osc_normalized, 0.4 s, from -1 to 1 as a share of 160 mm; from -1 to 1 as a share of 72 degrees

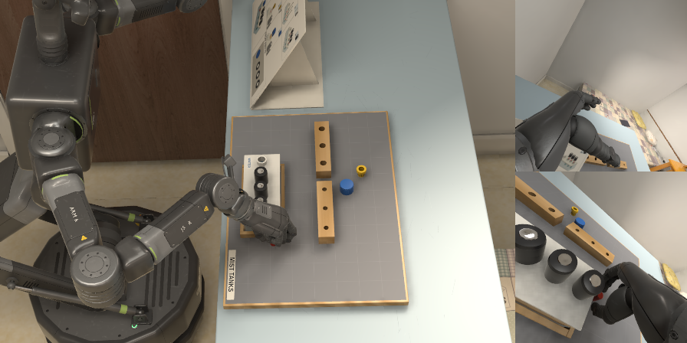R 508 -316 44, 0 0 -100, 100 -3 0, 27, tips 15 26 124, 23 68 125, 6 68 125, -10 40 66, -21 39 60. L 573 214 415, 20 -95 -24, -97 -22 5, 96, tips 15 12 123, 21 -106 124, 4 -106 125, -13 -107 122, -28 -104 102. Base. Camera 558 -1422 1637, -4 63 -77, 100 -2 -7

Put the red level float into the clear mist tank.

[0.000, 0.000, 0.000, 0.000, 0.000, 0.000, 0.65, 0.000, 0.024, 0.001, -0.002, -0.039, 0.001, 0.000, -0.033, 0.000, 0.000, 0.000, 0.000, 0.000, 0.000, 0.000, 0.000, 0.000, 0.000, 0.000, 0.000, 0.000, -1.00, 0.000, 0.000, 0.000, 0.000, 0.000, 0.000, 0.000, 0.000, 0.000, 0.000, 0.000, 0.000, 0.000, 0.000, 0.000, 0.000, 0.000, 0.000]
